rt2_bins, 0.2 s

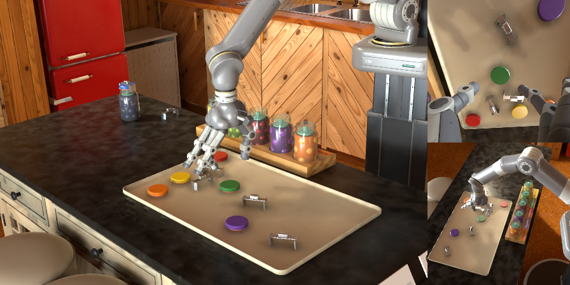R 648 -237 99, -1 0 -100, 94 -35 -1, 81, tips 0 -53 176, 30 124 157, 0 51 178, -30 122 160. Base. Camera 1980 683 816, -75 -55 -38, -57 82 -5

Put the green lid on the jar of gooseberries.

0 131 127 112 128 128 128 117 128 128 128 128 128 128 128 128 128 128 128 128 128 128 128
